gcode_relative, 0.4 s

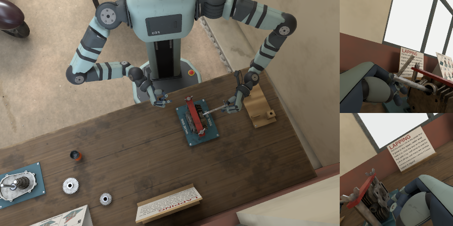R 379 -15 100, 28 94 -17, 96 -29 -1, 0, tips 17 37 67, 15 40 104, 5 37 62, -8 34 55. L 451 208 105, 18 -93 -31, -95 -9 -31, 0, tips 12 -52 97, 18 -35 102, 4 -24 94, -9 -37 46. Base. Camera 834 -45 1335, -31 2 -95, 13 99 -2

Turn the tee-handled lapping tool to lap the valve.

T1 G91 G1 X-1.2 Y0.3 Z0.5
T2 G91 G1 X-10.6 Y-4.1 Z4.0 A-4.7 B37.9 C10.0 S0.0
